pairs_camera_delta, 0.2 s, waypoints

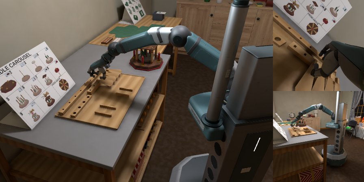R -232 -74 1309, -2 80 60, -95 -21 25, 20, tips 17 23 107, 17 71 107, 6 44 75. Base. Camera 1486, -1 -83 -56

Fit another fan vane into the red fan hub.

position x=+0 y=+11 z=+6 rotation rx=-0.1 ry=-0.1 rz=+0.0 grip=-6 thumb thumb_x=+0 thumb_y=+4 thumb_z=+0 index index_x=+0 index_y=-5 index_z=+0 middle middle_x=+0 middle_y=+0 middle_z=+0 | base forward=+0 left=+0 turn_left=+0.0
